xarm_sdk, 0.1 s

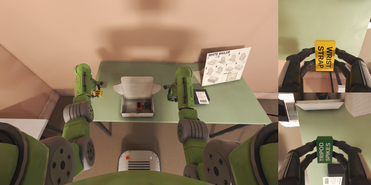R 510 -246 153, 0 0 -100, 100 0 0, 34, tips 18 -24 146, 18 26 146, -18 25 146, -18 -25 146. L 572 345 113, 0 0 -100, -100 0 0, 43, tips 19 30 146, 18 -29 146, -18 -29 146, -18 30 146. Base. Head 0 57. Camera 99 2 853, 54 0 -84, 0 -100 0
right.set_servo_cartesian([510.3, -246.3, 152.6, 179.9, -0.1, 90.1])
right.set_gripper_position(231)
right.move_thumb(18.5, -24.3, 146.4)
right.move_index(18.4, 25.9, 146.3)
right.move_middle(-18.4, 24.9, 146.3)
right.move_ring(-18.4, -25.4, 146.1)
left.set_servo_cartesian([571.5, 345.2, 112.8, -179.9, 0.1, -89.9])
left.set_gripper_position(292)
left.move_thumb(18.5, 30.3, 146.4)
left.move_index(18.4, -29.1, 146.3)
left.move_middle(-18.4, -29.0, 146.3)
left.move_ring(-18.4, 30.3, 146.3)
base.move(0.0, 0.0, 0.0)
head.move(0.0, 57.3)

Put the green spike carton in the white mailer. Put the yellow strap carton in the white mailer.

right.set_servo_cartesian([511.5, -246.8, 152.0, 180.0, -0.1, 90.1])
right.set_gripper_position(132)
right.move_thumb(18.3, -8.6, 140.9)
right.move_index(18.4, 2.8, 138.4)
right.move_middle(-18.4, 2.8, 138.4)
right.move_ring(-18.4, -3.3, 138.5)
left.set_servo_cartesian([572.7, 344.7, 112.1, -180.0, 0.1, -89.9])
left.set_gripper_position(194)
left.move_thumb(18.5, 14.5, 142.1)
left.move_index(18.4, -7.1, 139.2)
left.move_middle(-18.4, -5.2, 138.9)
left.move_ring(-18.4, 6.4, 139.3)
base.move(-35.9, 5.2, 0.1)
